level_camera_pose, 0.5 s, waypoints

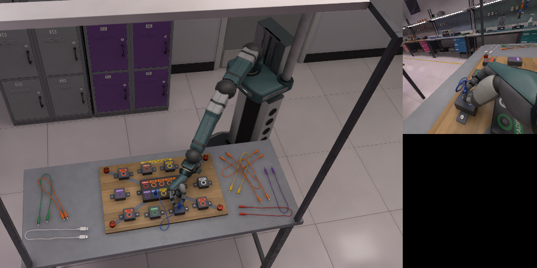R 70 1782 1035, 23 65 -72, -95 -2 -32, 4, tips 14 33 124, 16 60 125, 7 45 62. Base. Camera 1846, 8 77 63, 100 -10 0
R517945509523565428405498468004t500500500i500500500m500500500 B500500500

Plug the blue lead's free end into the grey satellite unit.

R518946507523566429405499468000t500520493i503483493m500500501
